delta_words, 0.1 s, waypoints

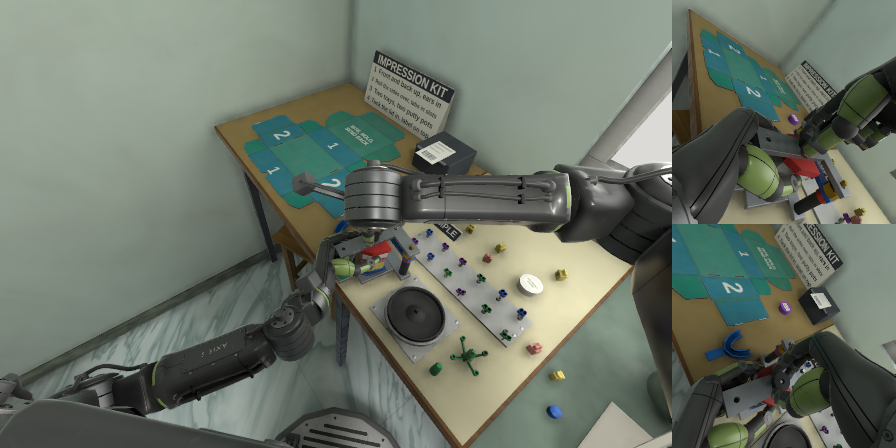R 68 441 340, 0 100 -1, 38 1 93, 16, tips 13 31 124, 24 62 125, 6 63 126, -10 43 56, -22 42 51. L 62 483 338, 89 20 41, 41 0 -91, 28, tips 14 -17 124, 14 -75 125, 6 -45 63, -10 -43 56, -22 -42 51. Base. Camera 559, 0 77 64, 100 0 0

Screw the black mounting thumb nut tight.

R right 1 up 1 away 1 cw 18 close 15t504528489i497486495m500486494r501499501l501499501 L down 1 ccw 1 close 15t499472493i504529492m500500500r500501500l500500500 B500500500
